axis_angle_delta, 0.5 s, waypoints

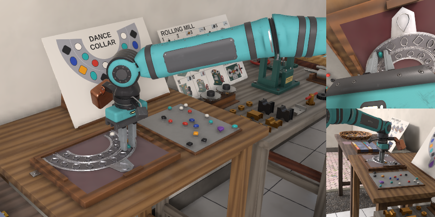R 798 258 858, 0 0 -100, 33 94 0, 18. Camera 255 1126 1450, 40 -81 -43, -89 -45 1

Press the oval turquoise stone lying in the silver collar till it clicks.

position: 0.0 0.0 1.4; rotation: 0.63 -0.76 -0.16 0.1
